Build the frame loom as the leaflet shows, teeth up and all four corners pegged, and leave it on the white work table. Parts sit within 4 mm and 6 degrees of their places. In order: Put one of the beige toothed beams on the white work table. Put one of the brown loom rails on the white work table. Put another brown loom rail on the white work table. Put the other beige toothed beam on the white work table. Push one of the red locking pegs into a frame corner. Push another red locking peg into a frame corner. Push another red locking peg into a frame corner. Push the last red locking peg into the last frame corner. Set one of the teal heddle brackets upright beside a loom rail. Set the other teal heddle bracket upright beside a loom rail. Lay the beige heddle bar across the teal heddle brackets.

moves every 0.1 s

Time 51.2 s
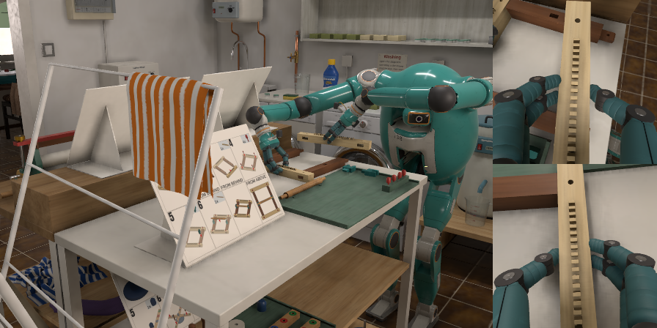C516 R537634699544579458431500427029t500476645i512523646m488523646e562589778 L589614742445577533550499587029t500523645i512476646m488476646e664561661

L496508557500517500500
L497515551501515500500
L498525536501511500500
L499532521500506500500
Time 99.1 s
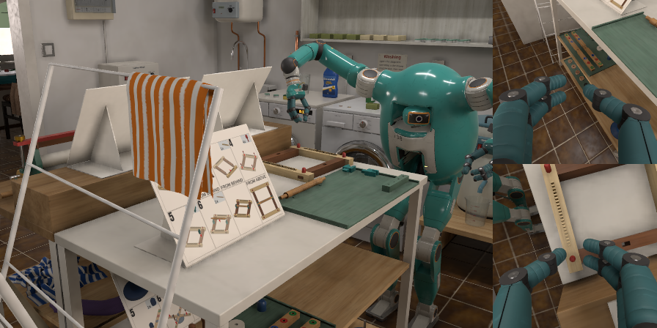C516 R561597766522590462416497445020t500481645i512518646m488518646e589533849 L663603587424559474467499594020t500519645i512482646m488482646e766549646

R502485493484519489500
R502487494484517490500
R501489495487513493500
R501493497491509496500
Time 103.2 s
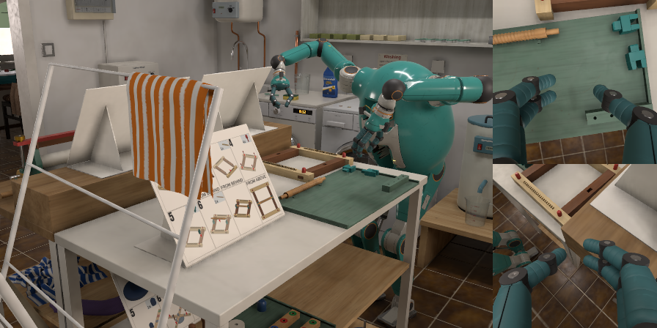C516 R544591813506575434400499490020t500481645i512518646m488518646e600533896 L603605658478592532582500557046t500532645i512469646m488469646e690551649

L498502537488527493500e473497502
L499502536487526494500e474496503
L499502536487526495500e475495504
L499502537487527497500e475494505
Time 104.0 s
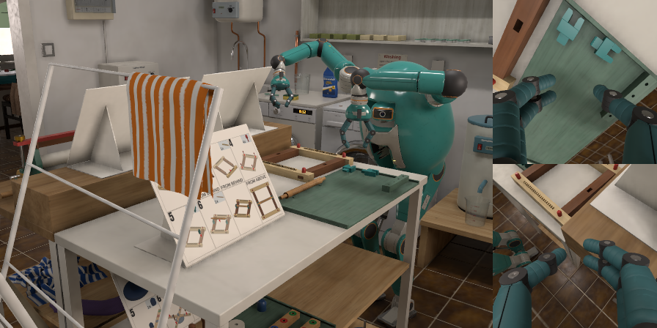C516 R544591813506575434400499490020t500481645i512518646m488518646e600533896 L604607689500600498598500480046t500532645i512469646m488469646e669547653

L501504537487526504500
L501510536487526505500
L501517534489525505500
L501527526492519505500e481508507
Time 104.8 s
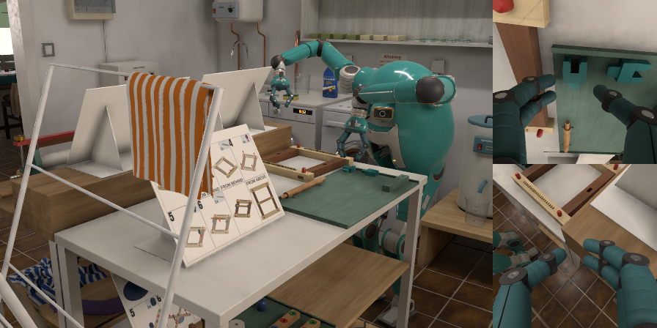C516 R544591813506575434400499490020t500481645i512518646m488518646e600533896 L604625708483596479577500436046t500532645i512469646m488469646e654554658

hold
hold
hold
L499509499
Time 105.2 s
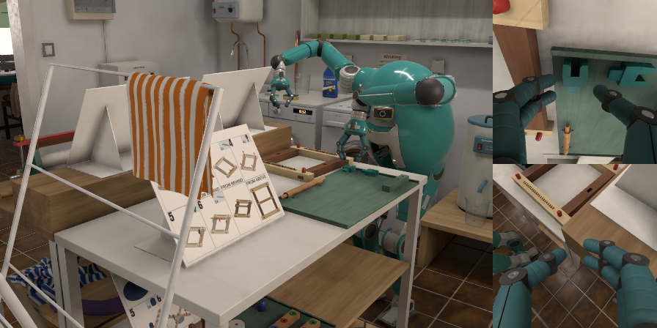C516 R544591813506575434400499490020t500481645i512518646m488518646e600532896 L604626708483596480577500436046t500532645i512469646m488469646e654555658

L499518498
L500520499
L500515500
L500509500
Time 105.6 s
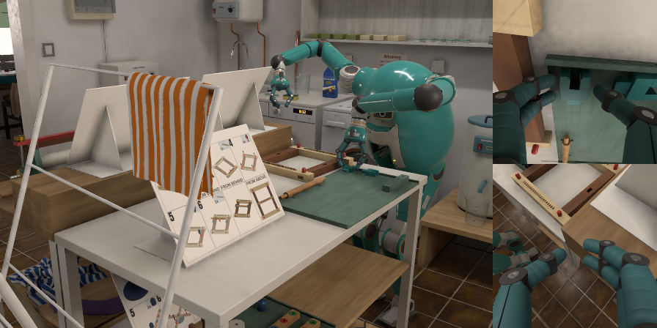C516 R544591813506575434400499490020t500481645i512518646m488518646e600533896 L604633708483596480577500436046t500532645i512469646m488469646e653559658

L500503500
hold
Lt500497500i500504500m500504500
Lt500493500i500507500m500507500
Lt500492499i500506499m500506499
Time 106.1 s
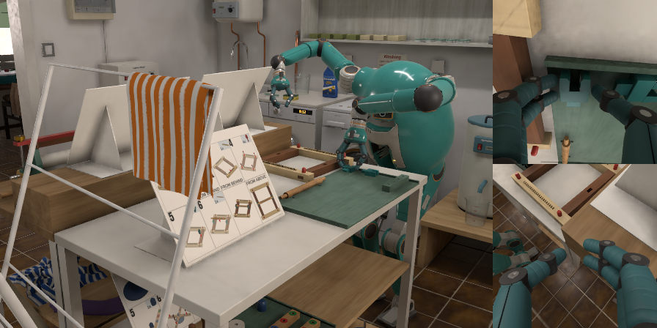C516 R544591813506575434400499490020t500481645i512518646m488518646e600533896 L604634708483596480577500436038t500528645i512473646m488473646e653560658

Lt500499500i500502500m500502500
Li500504500
Lt500492498i500505499m500506499
Lt500479493i500515496m500516495
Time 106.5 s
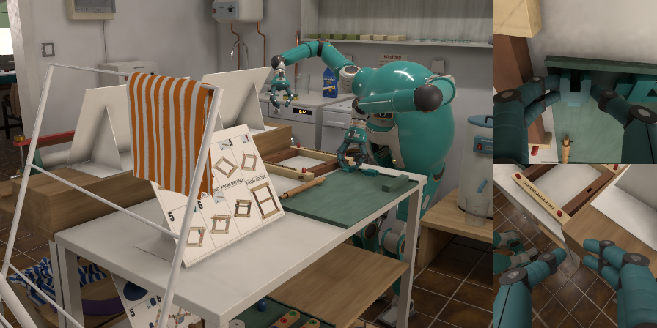C516 R544591813506575434400499490020t500481645i512518646m488518646e600533896 L604634708483596480577500436034t500526645i512476646m488474646e653560658

Lt500469486i500522492m500524491
Lt500470486i500523491m500525491
Li500524491m500526491
Lt500471487
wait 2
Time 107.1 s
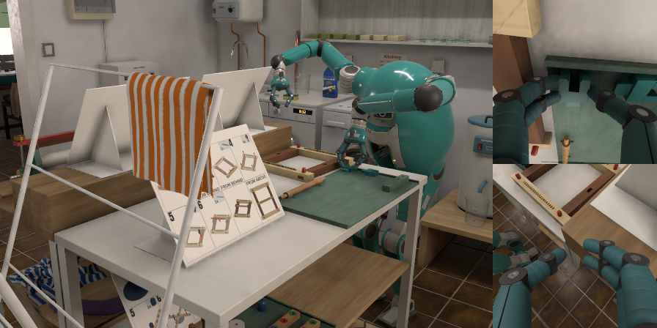C516 R544591813506575434400499490020t500481645i512518646m488518646e600533896 L604634708483596480577500436031t500524644i512476646m488475646e653560658

L500487500
L500473500
L500461500
L498456501501498499500
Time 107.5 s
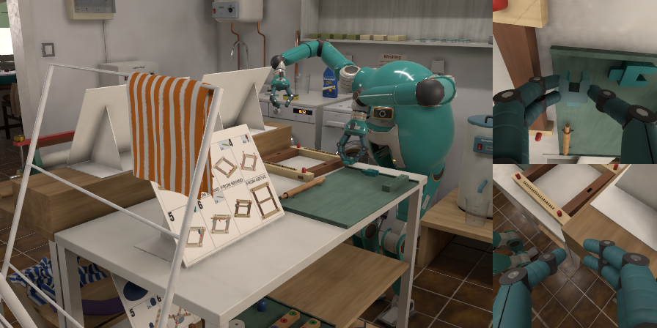C516 R544591813506575434400499490020t500481645i512518646m488518646e600533896 L604624707483596480577500436031t500524644i512476646m488475646e655554658

L491458504504490497500
L484465508508482495500
L480478511511477494500e484490511
L478490511512475494500
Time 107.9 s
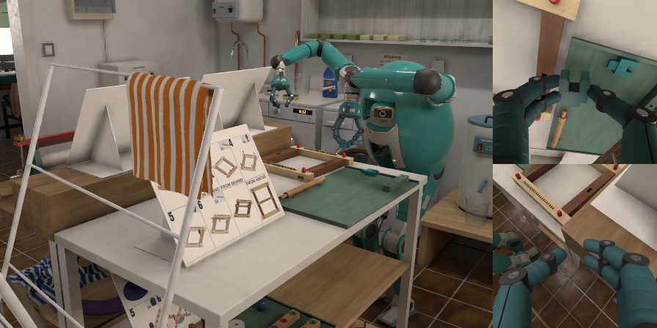C516 R544591813506575434400499490020t500481645i512518646m488518646e600533896 L599609710493599486589500455031t500524644i512476646m488475646e651547661

L478497511513474495500
L478499511513474497500
L478501511513474499500
L479501511514475500500
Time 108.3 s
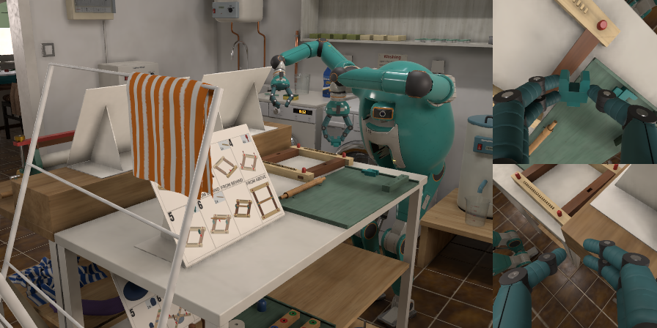C516 R544591813506575434400499490020t500481645i512518646m488518646e600533896 L589608716501600504600499493031t500524644i512476646m488475646e645550664

L479500511514474501500
L479500511514474503500
L479501512514475504500e502509497
L477501512515476506500e505508495
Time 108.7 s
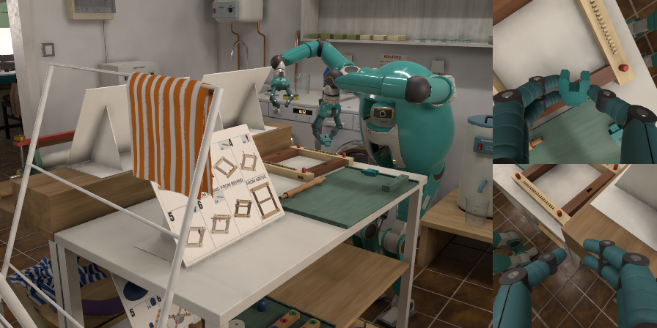C516 R544591813506575434400499490020t500481645i512518646m488518646e600533896 L580608722493597524595499531031t500524644i512476646m488475646e645554664

L475501513516478508500
L473501515518480510500
L471501517519482513500
L468502519520485516500
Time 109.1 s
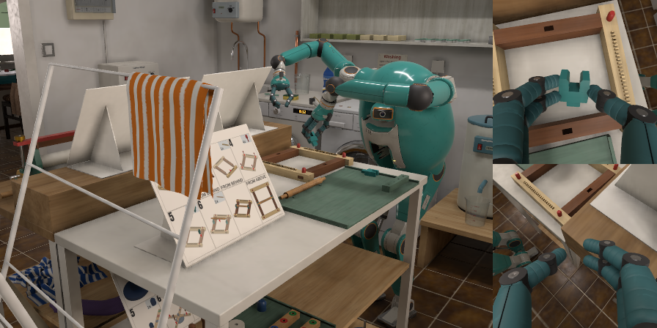C516 R544591813506575434400499491020t500481645i512518646m488518646e600533895 L568609729471585543581499558031t500524644i512476646m488475646e647561661

L466501520521489518500
L465503521521492519500
L464505522521493520500
L464508522520495521500
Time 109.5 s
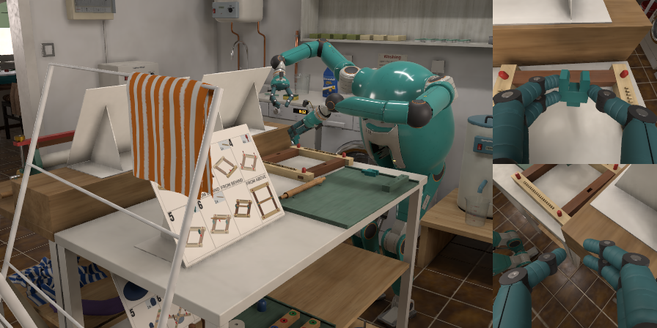C516 R544591813506575434400499491020t500481645i512518646m488518646e600533896 L552609738445558560573498569031t500524644i512476646m488475646e647576662

L467517520518496520500
L472526517515496517500
L483527511509497512500
L493524505504498506500
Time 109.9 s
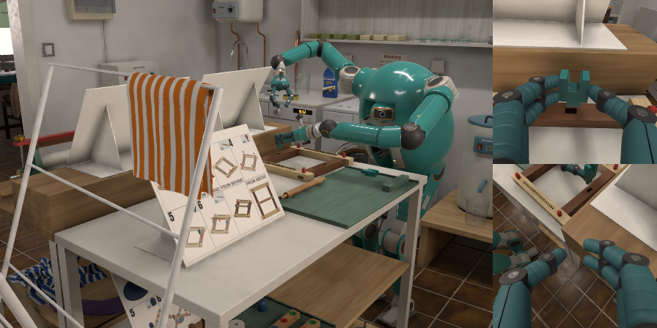C516 R544591813506575434400499490020t500481645i512518646m488518646e600533895 L541616746431529566569498573031t500524644i512476646m488475646e646598670

L498514501
hold
hold
hold
L500501500
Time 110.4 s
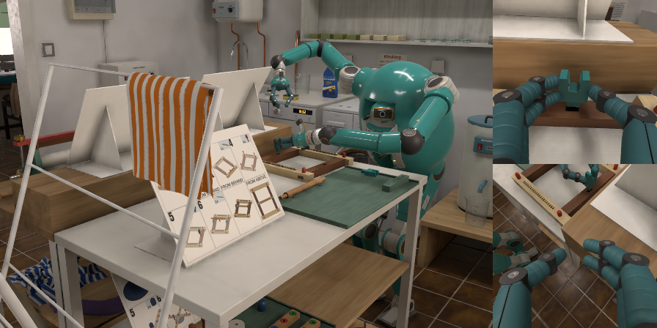C516 R544591813506575434400499491020t500481645i512518646m488518646e600533896 L540620746430527566568499573031t500524644i512476646m488475646e647601672

L500503500499499499500
L500505500498499498500
L499505500
L499506500
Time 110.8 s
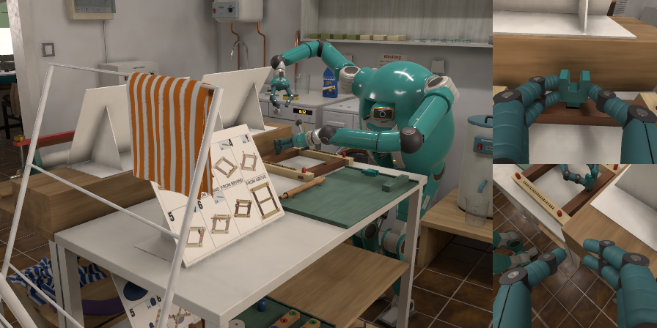C516 R544591813506575434400499490020t500481645i512518646m488518646e600533895 L540621746430529565567499574031t500524644i512476646m488475646e646600672

L500507500
L501506500
L500506500
L500505500
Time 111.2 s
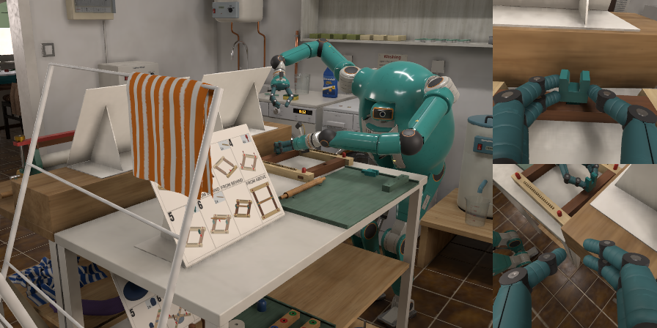C516 R544591813506575434400499490020t500481645i512518646m488518646e600533895 L540624746430529565567499574031t500523644i512476646m488475646e647602673

L500506500
L500506500
L500504500
hold
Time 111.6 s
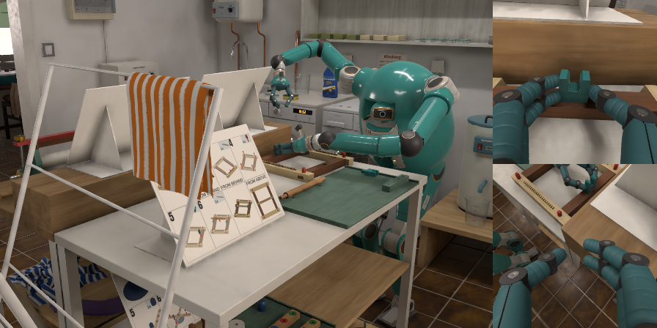C516 R544591813506575434400499490020t500481645i512518646m488518646e600533895 L540626746430529565567499574032t500524644i512476646m488475646e647603673

hold
Lt500481493i500517494m500518494
Lt500495499i500504499m500504499
Lt500501500i500499500m500499500
Lt500502500i500498500m500498500
Lt500503500i500497500m500497500
Lt500503500i500496500m500496500
Lt500503500
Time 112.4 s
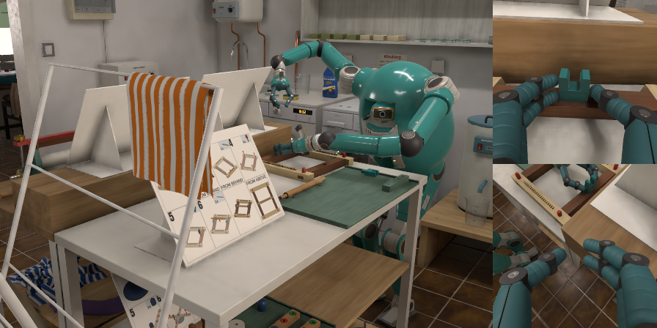C516 R544591813506575434400499490020t500481645i512518646m488518646e600533895 L540626746430530565567499574039t500528644i512472646m488471646e647603673

Lt500503500i500497500
Lt500503500
Lt500503501m500499500
L500500500
Li500499501
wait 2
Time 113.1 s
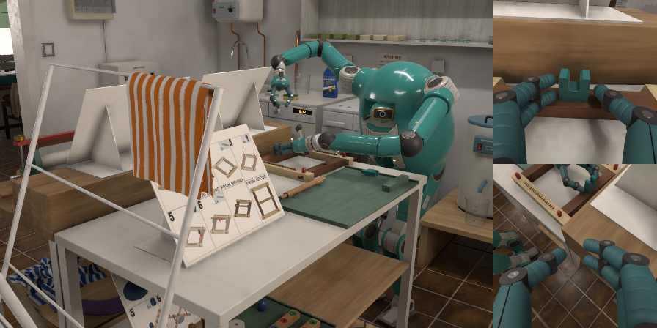C516 R544591813506575434400499490020t500481645i512518646m488518646e600533895 L540626746430529565567499574047t500532645i512469647m488469646e647603673

L500487500
L501473500499499499500
L505467498497497497500e497472487
L509468496496495494500e501477489
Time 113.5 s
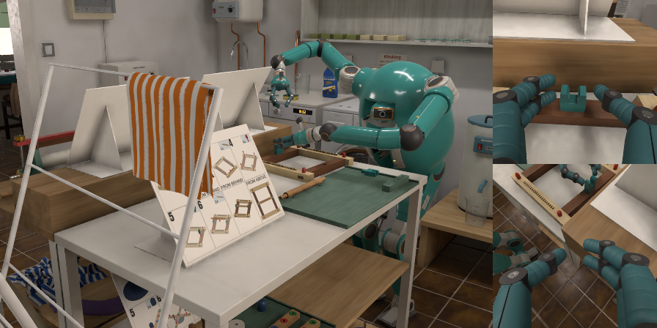C516 R544591813506575434400499490020t500481645i512518646m488518646e600533896 L541618746429532563566499575047t500532645i512468647m488469646e646596670

L513471494494493491500t500499500i500501499e502481490
L519478490490489486500t500490498i500508498m500507499
L524487486488485481500t500497500i500504500m500504500
L525491484488483479500t500489497i500509498m500509498
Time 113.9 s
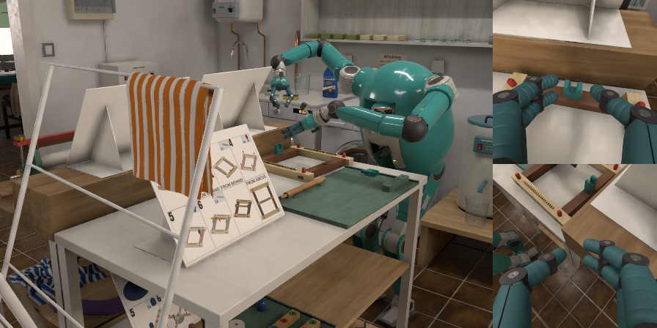C516 R544591813506575434400499490020t500481645i512518646m488518646e600533896 L549609741429553546554499584037t500527644i512473646m488473646e646587666

L526496485489483478500t500502501i500499501m500500501
L526498485490482477500
L526499485492482477500
L526500486494481477500
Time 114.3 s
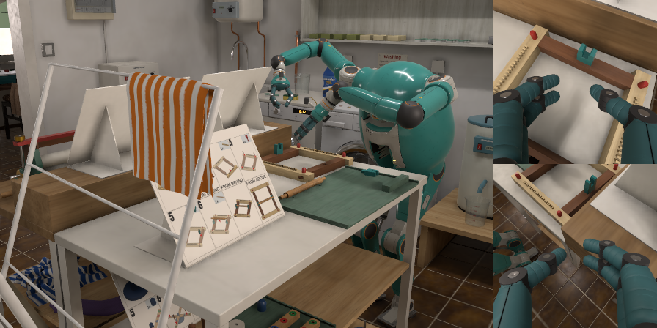C516 R544591813506575434400499490020t500481645i512518646m488518646e600533896 L560608733442579519530499595038t500528645i512473647m488473647e642574666

L526500486496479478500
L525500486498477480500
L524500486500475482500
L523500486501474485500
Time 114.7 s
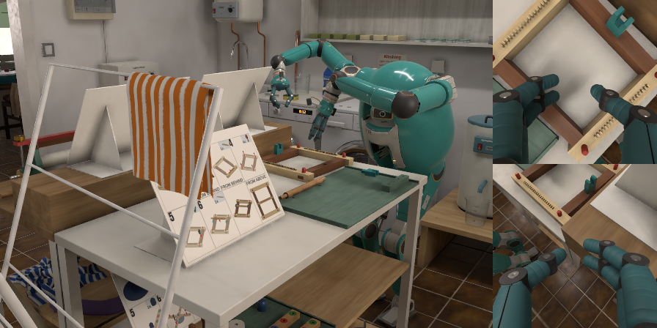C516 R544591813506575434400499490020t500481645i512518646m488518646e600533896 L571608726464593500496498600039t500528645i512473647m488473647e638567669

L523500487502473487500
L522500487503472490500
L521500487503472492500e504493496
L520500488503472493500e507485494
